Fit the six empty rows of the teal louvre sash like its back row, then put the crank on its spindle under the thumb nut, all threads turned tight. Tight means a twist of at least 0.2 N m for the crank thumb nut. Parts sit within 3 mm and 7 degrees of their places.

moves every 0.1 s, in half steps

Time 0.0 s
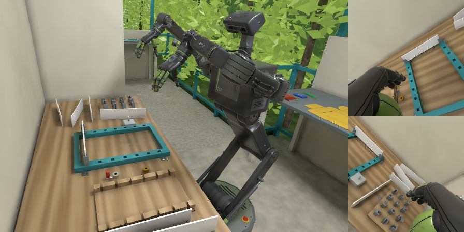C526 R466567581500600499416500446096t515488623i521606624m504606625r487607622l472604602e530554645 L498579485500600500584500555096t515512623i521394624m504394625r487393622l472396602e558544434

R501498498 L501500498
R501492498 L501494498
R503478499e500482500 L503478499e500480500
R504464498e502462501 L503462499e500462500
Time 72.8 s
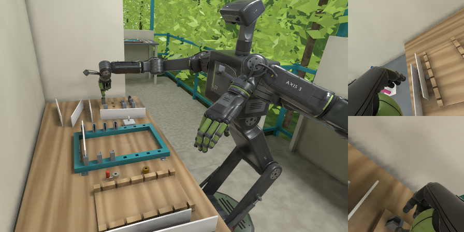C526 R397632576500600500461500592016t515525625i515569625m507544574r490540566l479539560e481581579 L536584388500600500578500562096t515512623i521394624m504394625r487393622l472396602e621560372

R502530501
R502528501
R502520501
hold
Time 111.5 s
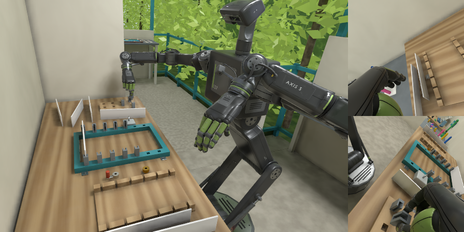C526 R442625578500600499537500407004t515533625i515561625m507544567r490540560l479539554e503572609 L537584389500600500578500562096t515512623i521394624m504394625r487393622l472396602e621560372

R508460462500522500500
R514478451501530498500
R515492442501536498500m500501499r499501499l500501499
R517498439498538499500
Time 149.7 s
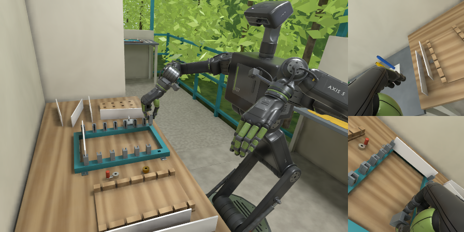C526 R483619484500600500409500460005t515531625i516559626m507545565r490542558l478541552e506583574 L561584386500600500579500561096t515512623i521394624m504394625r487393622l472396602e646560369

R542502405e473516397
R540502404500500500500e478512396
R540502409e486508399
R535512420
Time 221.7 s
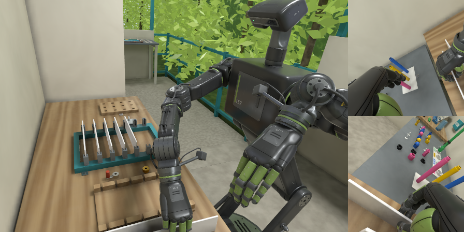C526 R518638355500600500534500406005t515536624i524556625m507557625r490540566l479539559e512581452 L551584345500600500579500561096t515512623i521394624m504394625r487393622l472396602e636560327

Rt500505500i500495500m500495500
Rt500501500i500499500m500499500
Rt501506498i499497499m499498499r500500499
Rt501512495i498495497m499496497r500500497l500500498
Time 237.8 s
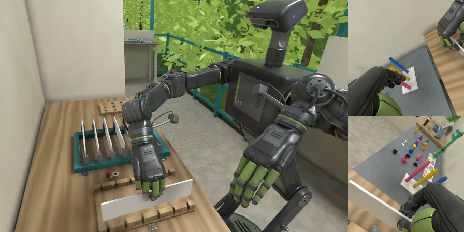C526 R498613364499600500544500410000t515538624i523553626m507553625r490541558l479541553e506568456 L551584345500600500579500561096t515512623i521394624m504394625r487393622l472396602e636560327

R491474578500472500500r500501498l500501498e459488561
R489486591498466499500e458492573
R489494599499464497500e465504570
R488500603501464498500r499502499e470510569
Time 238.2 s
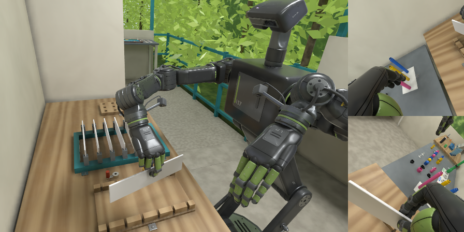C526 R495611384500600500565500424000t515538624i524553626m507554625r490541556l478541551e497567471 L551584345500600500579500561096t515512623i521394624m504394625r487393622l472396602e636560327

R488500603500464500500e474506571
R489502606501462498500
R490498604501462498500
R488498603501462498500
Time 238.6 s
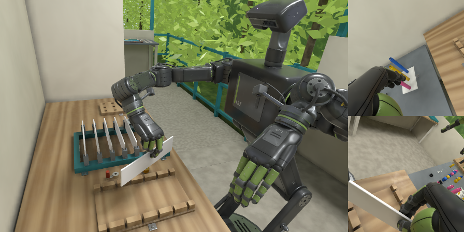C526 R492611406500600500583500445000t515538624i524553626m507554625r490543556l478542551e492569487 L551584345500600500579500561096t515512623i521394624m504394625r487393622l472396602e636560327

R487500602501462498500e491502559
R487500602500464500500e491494559
R490500601500464500500e495490562
R490500601501462498500e498492557
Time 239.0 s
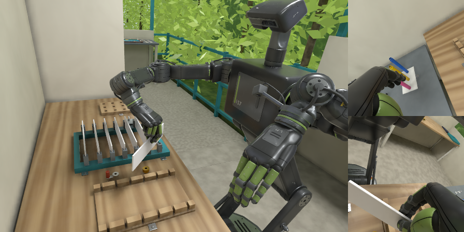C526 R489611428500600500595500470000t515538624i524553626m507554625r490543556l478542551e490568501 L551584345500600500579500561096t515512623i521394624m504394625r487393622l472396602e636560327

R488500603501462498500
R488502603501464498500
R488500603500464500500
R487500602500462500500e507484558
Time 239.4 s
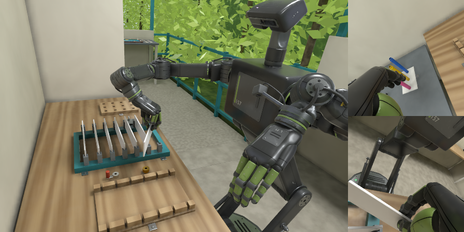C526 R486611450500600500600500497000t515538624i524553626m507554625r490543556l478542551e490569514 L551584345500600500579500561096t515512623i521394624m504394625r487393622l472396602e636560327

R488500600500462500500e506460555
R488500600503464499500e512452554
R489500599503464499500e514452551
R490506594500466500500e516450547
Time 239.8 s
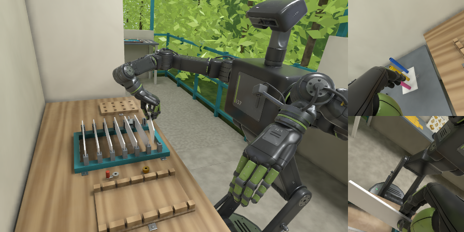C526 R482611472500600501597500525000t515538624i524553626m507554625r490543556l478542551e493559526 L551584345500600500579500561096t515512623i521394624m504394625r487393622l472396602e636560327

R491512585500470500500e517466543
R494516566500476500500e513480531
R496522545500484500500e508488517
R498522525500490500500e503496507
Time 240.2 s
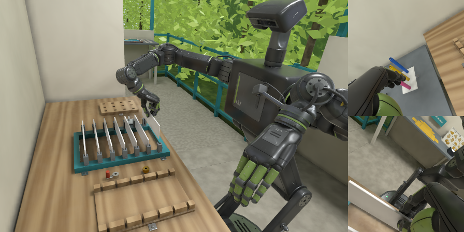C526 R481616485500600501592500540000t515538624i524553626m507554625r490543556l478542551e496554534 L551584345500600500579500561096t515512623i521394624m504394625r487393622l472396602e636560327

R499516509
R501510503
hold
hold
hold
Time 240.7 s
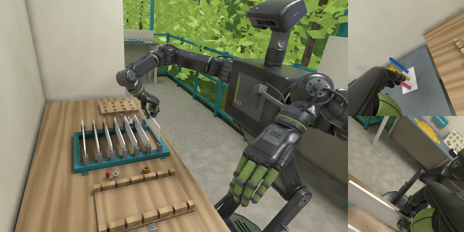C526 R481618486500600501591499541000t515538624i524553626m507554625r490543556l478542551e496554534 L551584345500600500579500561096t515512623i521394624m504394625r487393622l472396602e636560327

hold
hold
R501498498
hold
hold
hold
Rr500498501
hold
hold
Rr500498501
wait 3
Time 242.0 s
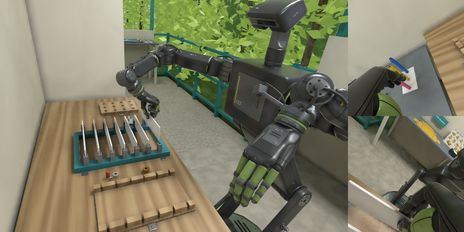C526 R481617485500600501591499541000t515538624i524553626m507554625r490539557l478541551e496554534 L551584345500600500579500561096t515512623i521394624m504394625r487393622l472396602e636560327

hold
hold
R507506504498502496500
R510512509495506489500
R509514508
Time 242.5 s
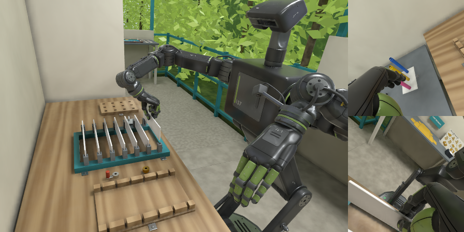C526 R482619486505600499592496538000t515538624i524553626m507554625r490539557l478541551e496556535 L551584345500600500579500561096t515512623i521394624m504394625r487393622l472396602e636560327

R505514503
R503514499
R500512500
R499508504
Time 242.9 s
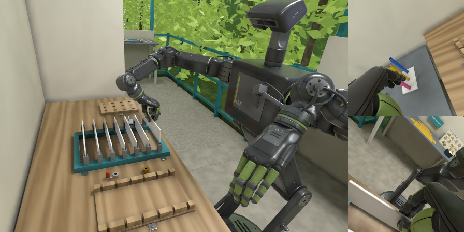C526 R482622486505600499592496538000t515538624i524553626m507554625r490539557l478541551e496557535 L551584345500600500579500561096t515512623i521394624m504394625r487393622l472396602e636560327

R499504509
R499502509
R499504504
R502508501502500501500
